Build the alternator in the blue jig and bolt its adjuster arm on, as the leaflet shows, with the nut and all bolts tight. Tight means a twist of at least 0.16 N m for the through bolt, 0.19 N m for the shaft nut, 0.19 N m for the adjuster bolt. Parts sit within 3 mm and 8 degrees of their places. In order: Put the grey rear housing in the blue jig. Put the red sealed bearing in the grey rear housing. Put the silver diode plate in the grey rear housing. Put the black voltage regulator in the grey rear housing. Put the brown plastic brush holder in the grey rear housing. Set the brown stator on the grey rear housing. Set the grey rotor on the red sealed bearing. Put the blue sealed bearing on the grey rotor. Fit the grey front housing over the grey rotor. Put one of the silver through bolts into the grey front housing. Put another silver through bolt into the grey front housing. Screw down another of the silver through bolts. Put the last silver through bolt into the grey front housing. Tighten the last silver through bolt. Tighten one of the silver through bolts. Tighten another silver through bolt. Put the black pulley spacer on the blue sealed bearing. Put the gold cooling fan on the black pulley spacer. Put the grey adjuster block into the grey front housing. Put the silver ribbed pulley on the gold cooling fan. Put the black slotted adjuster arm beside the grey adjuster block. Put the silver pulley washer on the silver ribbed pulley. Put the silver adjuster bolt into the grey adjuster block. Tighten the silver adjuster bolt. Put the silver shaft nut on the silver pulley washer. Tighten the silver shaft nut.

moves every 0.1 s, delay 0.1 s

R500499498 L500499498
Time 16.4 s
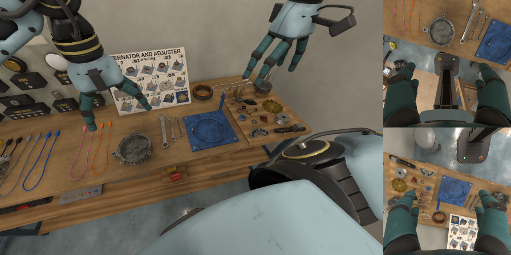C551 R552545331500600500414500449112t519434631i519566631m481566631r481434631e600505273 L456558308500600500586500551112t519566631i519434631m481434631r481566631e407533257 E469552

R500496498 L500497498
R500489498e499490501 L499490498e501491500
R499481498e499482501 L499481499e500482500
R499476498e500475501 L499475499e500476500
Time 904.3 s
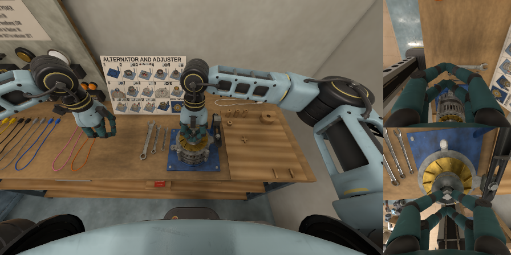C554 R503602314498599486600500492012t519486630i519514630m481504630r481495630e577551301 L427597314500600500501500600000t518503630i519494631m481495629r481504629e377544256 E500554

hold
hold
hold
L501499499
R501499499
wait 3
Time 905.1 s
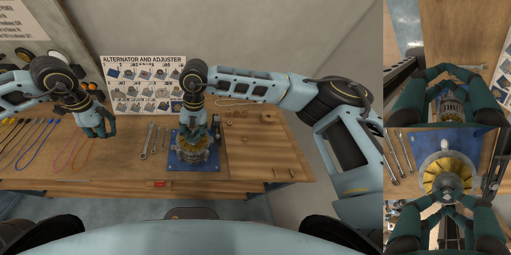C554 R502602314498599486600500491012t519486630i519515630m481504630r481495630e577551301 L427597314500600500501500600000t518503630i519494631m481495629r481504629e377545256 E500554

R501499499t500515493i499475487m500476485r500524485 L500499498t500476483i500538467m500534472r500467472
Rt499500500i500500499m500499500r500499500 L499498497t500498496i500515489m500512492r500489492
Rt500498500i500502500m500502500r500498500 L496497496t500523501i500481499m500480501r500522501
Rt500496500i500504500m500504500r500496500 L494495495t500529502i500467500m500467502r500533502
Rt500489500i500509500m500516500r500485500 L493494494t500528502r500532502
Rt500476501i500524500m500529500r500473500 L493494493t500518500
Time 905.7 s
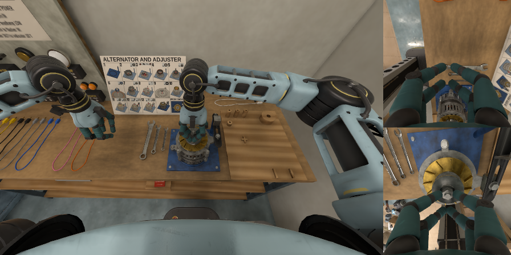C554 R502602314498599486600501491018t519484630i519518631m481507631r481492631e577551301 L426596313500600500501500600020t518520631i519484630m481483630r481517630e376545255 E500554

Rt500480501i500523500m500528500r500473500 L495495494
R502498499t500488501i500513500m500520500 L497496496
R502491499
R502483499m500505500
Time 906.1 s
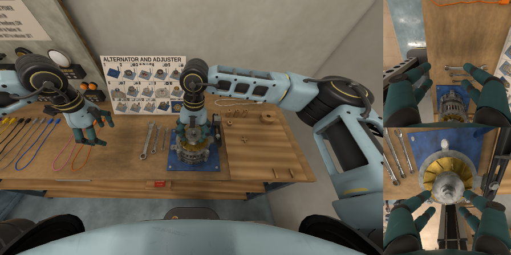C553 R502602314498599486600501491060t519463631i519539631m481533631r481466631e577551301 L424595312500600500501500600059t518537631i519462631m481463631r481537631e376545253 E500554

R505472498501501500500r500498500 L500499499
R512464498501502500500
R530464496502505500500
R548470495502508500500
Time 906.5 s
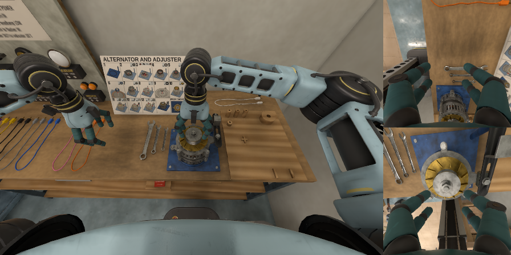C554 R504594313498599487600501491060t519462631i519538631m481538631r481462631e578548301 L424595311500600500501500600060t518538631i519462631m481462631r481538631e376545252 E500554

R567480493503512499500
R579488492503514499500
R586494491504515498500
R588496491504515498500
